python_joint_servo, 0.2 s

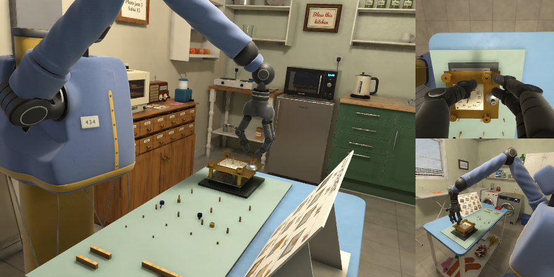R joints 144 -13 -130 95 -30 48 -158, 649 270 134, -1 -1 -100, 100 6 -1, 30, tips 0 -27 177, 15 25 178, -15 26 178. Torso joints 455. Base. Camera 1141 -782 472, -53 81 -26, 82 57 8
arm.servo_j([2.517, -0.232, -2.267, 1.657, -0.522, 0.844, -2.757])
arm.gripper.move(0.030)
arm.move_thumb(0.000, -0.027, 0.177)
arm.move_index(0.015, 0.025, 0.178)
arm.move_middle(-0.015, 0.026, 0.178)
torso.move(0.455)
base.move(0.000, 0.000, 0.000)

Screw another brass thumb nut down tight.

arm.servo_j([2.503, -0.235, -2.255, 1.647, -0.549, 0.832, -2.835])
